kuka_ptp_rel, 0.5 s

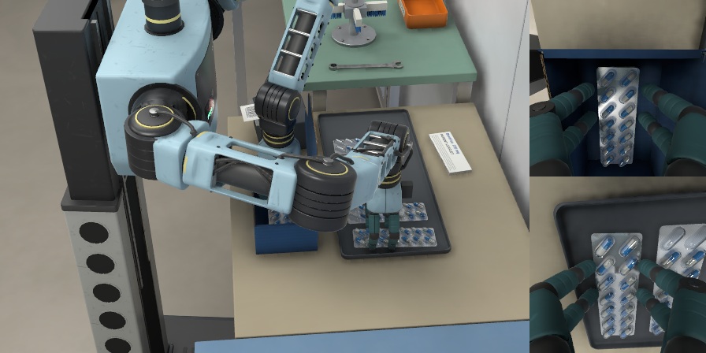R joints 88 25 -109 98 86 -71 -21, 441 -63 818, 0 0 -100, -7 100 0, 43, tips 19 -30 130, 19 29 131, -19 29 131, -19 -31 131. L joints 119 1 -125 129 -81 51 121, 241 30 848, -1 10 -99, 99 12 0, 49, tips 19 33 131, 19 -33 131, -19 -32 131, -19 33 131. Torso joints 669. Base. Camera 346 -1301 1961, -8 77 -63, 100 7 -3

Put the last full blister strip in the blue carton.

R: PTP_REL {A1 2.02, A2 0.95, A3 1.17, A4 1.92, A5 1.41, A6 -2.38, A7 -0.55}
R: GRIP(28.4)
R: SET_middle({middle_x 0.0, middle_y -1.6, middle_z -0.4})
R: SET_ring({ring_x 0.0, ring_y 1.2, ring_z -0.5})
L: PTP_REL {A1 6.00, A2 6.44, A3 8.72, A4 4.27, A5 9.47, A6 6.48, A7 -3.53}
L: GRIP(59.2)
L: SET_thumb({thumb_x 0.0, thumb_y 5.0, thumb_z 0.0})
L: SET_index({index_x 0.0, index_y -5.2, index_z 0.1})
L: SET_middle({middle_x 0.0, middle_y -5.6, middle_z 0.1})
L: SET_ring({ring_x 0.0, ring_y 5.8, ring_z 0.0})
